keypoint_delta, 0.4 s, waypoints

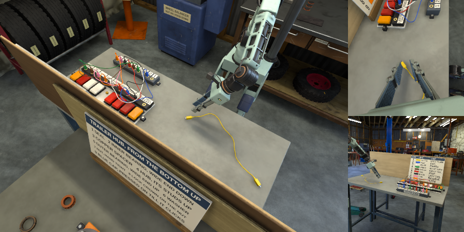R 128 749 604, -56 82 12, 21 0 98, 28. Base. Camera 836, 2 81 59, 100 -3 0

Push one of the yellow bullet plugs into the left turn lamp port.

R531540535477466441441466442 B500500500
